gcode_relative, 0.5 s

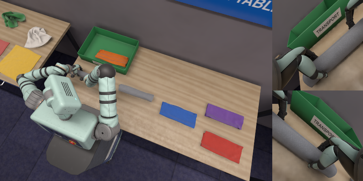R 430 73 21, -7 14 -99, 100 -1 -7, 30, tips 12 10 105, 15 52 106, 3 52 106. L 427 233 22, -7 -14 -99, -100 2 7, 30, tips 13 -9 105, 17 -52 106, 4 -51 106. Base. Camera 85 -398 1122, 32 13 -94, 38 -93 0

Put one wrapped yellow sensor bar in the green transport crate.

T1 G91 G1 X0.0 Y0.0 Z0.0 A0.0 B0.0 C0.0 S15.2
T2 G91 G1 X0.2 Y0.4 Z-0.2 A0.1 B-0.3 C-0.1 S15.1
